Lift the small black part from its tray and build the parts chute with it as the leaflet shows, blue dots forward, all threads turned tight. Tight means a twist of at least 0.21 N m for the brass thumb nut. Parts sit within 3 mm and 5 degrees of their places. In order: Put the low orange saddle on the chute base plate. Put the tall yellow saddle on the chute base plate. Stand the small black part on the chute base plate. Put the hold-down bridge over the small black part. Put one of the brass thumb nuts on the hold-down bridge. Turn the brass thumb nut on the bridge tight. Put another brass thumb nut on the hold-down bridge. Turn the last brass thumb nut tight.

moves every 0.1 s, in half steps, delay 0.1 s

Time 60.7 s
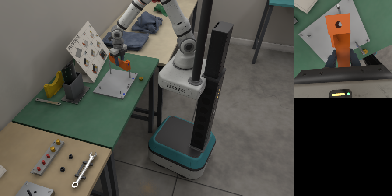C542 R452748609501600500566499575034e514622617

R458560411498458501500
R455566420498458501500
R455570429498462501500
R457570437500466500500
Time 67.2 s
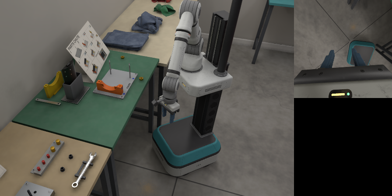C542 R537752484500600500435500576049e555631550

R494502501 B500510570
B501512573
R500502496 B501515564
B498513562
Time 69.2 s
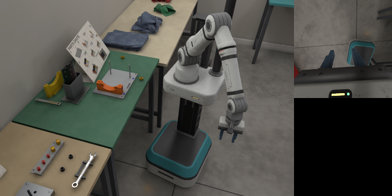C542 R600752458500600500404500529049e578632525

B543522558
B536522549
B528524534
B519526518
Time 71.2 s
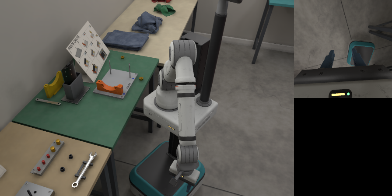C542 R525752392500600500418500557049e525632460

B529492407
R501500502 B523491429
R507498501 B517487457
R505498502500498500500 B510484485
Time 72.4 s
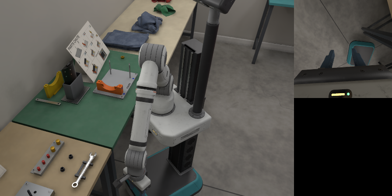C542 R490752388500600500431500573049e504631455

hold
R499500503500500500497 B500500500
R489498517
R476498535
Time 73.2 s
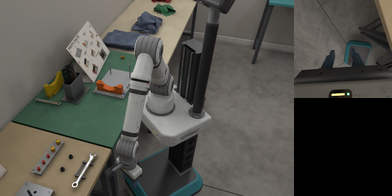C542 R478752405501600500430501572046e499626465

R430496587501494502500
R428494586501494502500
R425494585501494502500
R423494581500492500500
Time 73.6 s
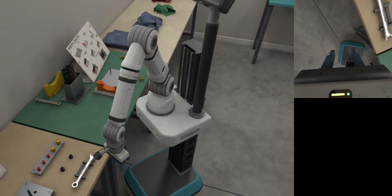C542 R465751421500600500428501569046e495623472

R422494580502492499500
R419496579503492501500
R417494578501492502500
R417494578501494502500
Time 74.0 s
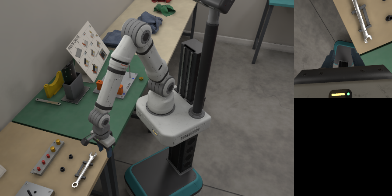C542 R447750440501600499424501564046e487620484

R417494578501494502500
R418494575501492502500
R415494574503492501500
R415496574503494501500
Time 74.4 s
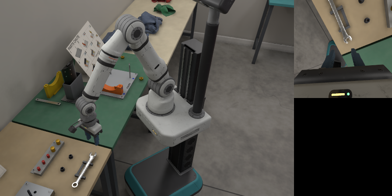C542 R430748456501600499420501560046e480620491

R415496574501494502500
R416496576501494502500
R416496576501494502500
R416496576501494502500
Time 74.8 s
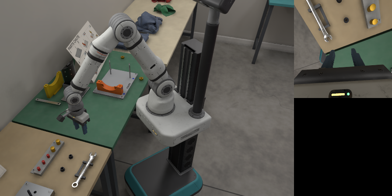C542 R415748470500600499418501557046e474622496

R417496578502494499500
R419496579502494499500
R420498580501494502500
R423500581501494502500
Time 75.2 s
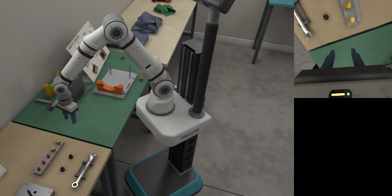C542 R396747489501600499415501553046e463627504

R425500585501494502500
R425500585501494502500
R428500586501494502500
R431500588500494500500
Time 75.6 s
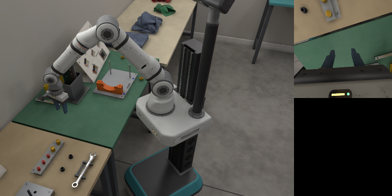C542 R380747507500600499413501549046e454633512

R434500589500494500500
R435502591503494501500
R439504593503494501500
R441504594501494502500
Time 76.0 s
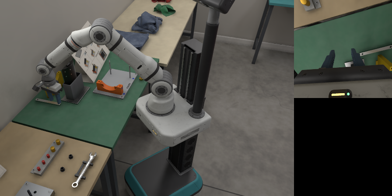C542 R367747526501600499411501545046e445640522

R445504597500494500500
R448504598500494500500
R449506600501494502500
R451508600501494502500
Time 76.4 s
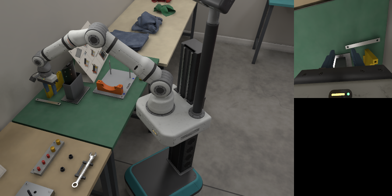C542 R357748544501600499409501541046e440648529

R457510602500494500500
R460510605500494500500
R465510605501492502500
R469512604501492502500
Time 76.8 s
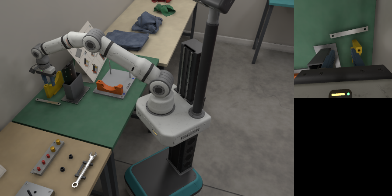C542 R348750566501600499407501537046e433661541

R474514597501492502500
R479516588502494499500
R487514570502496499500
R492514549501498502500
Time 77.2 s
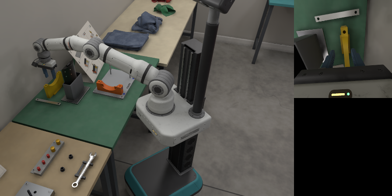C542 R343753588501600499405501532046e428684554

R497508524501498502500
hold
R500500500
hold
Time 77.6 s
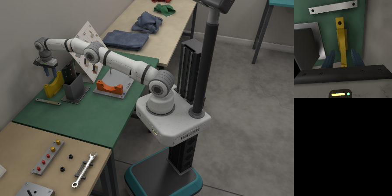C542 R343754591500600499405500531046e428687555

R500502500
R500514500
R502530499
R502548499
R502560499
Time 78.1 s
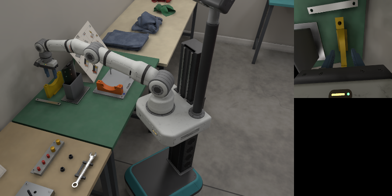C542 R343759591500600499405500531046e427689555

R501564497
R502562499
R500548500
R500534500
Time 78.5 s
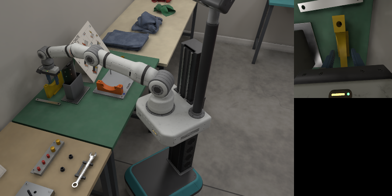C542 R343772591500600499405500531046e426695556

R500516500
hold
hold
R500500500500500500460
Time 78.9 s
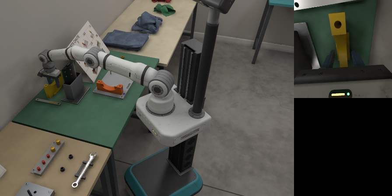C542 R343775591500600499405500531046e426696556

R500500500500500500460
R500500500500500500460
R500498500500500500462
hold
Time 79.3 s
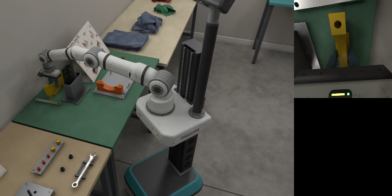C542 R343775591500600499405500531025e426696556

hold
hold
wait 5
R500478500
R501454502
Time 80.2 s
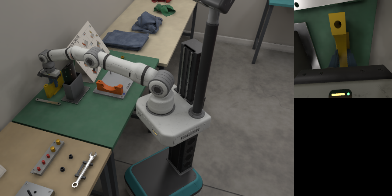C542 R343775591500600499405501531020e426696556

R503422501
R506400499500504500500
R508388498500508500500
R512388498500512500500
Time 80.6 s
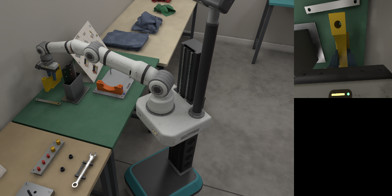C542 R344755590500600500406500533020e429684555

R519388497500516500500
R524388499500522500500
R531390499499526498500
R538394500499532498500
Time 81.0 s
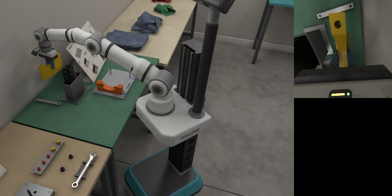C542 R349732590500600500412500547020e434669554

R548398502500536500500
R560402502500540500500
R573414509500542500500
R583428515500546500500
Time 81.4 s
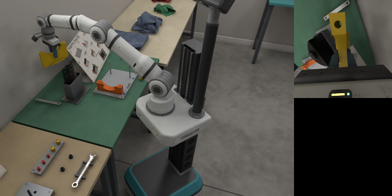C542 R361712591500600500429500570020e445650551

R594446523500550500500
R602464530499550498500
R603486536499550498500
R603502541499548498500
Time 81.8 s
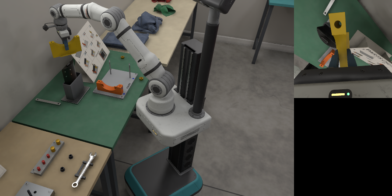C542 R382705596500600499459500591020e461634550

R601516542500546500500
R599524545500546500500
R595534547500546500500
R593540548499544498500
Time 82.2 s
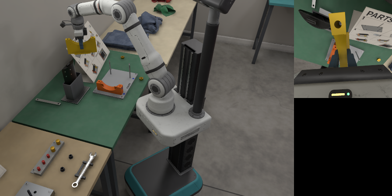C542 R400709604499600499488501599020e471628551

R590544547499542498500
R590546545502542499500
R588548546502538499500
R588548546500530500500
